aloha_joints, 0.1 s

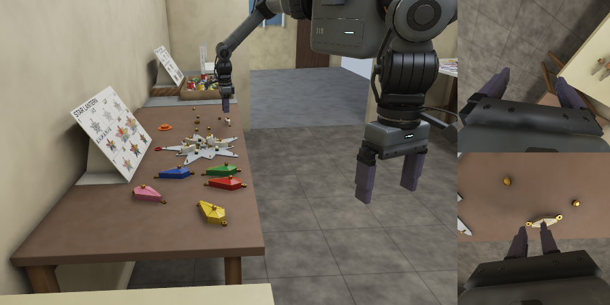R joints 75 101 -120 83 -46 8 -94, 175 -704 87, 0 1 -100, -20 -98 -1, 29. L joints -4 108 -17 129 -62 1 37, 300 450 244, 0 0 -100, 100 0 0, 94. Torso joints 666. Base. Camera 743 837 545, -32 -86 -39, -93 36 -4
[-0.076, 1.885, -0.297, 2.243, -1.083, 0.021, 0.642, 1.00, 1.302, 1.765, -2.089, 1.447, -0.798, 0.143, -1.643, 0.30, 0.666, 0.000, 0.000, 0.000]

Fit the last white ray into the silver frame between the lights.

[-0.077, 1.885, -0.296, 2.243, -1.084, 0.021, 0.642, 1.00, 1.265, 1.738, -2.128, 1.367, -0.732, 0.201, -1.724, 0.30, 0.666, 0.000, 0.000, 0.000]
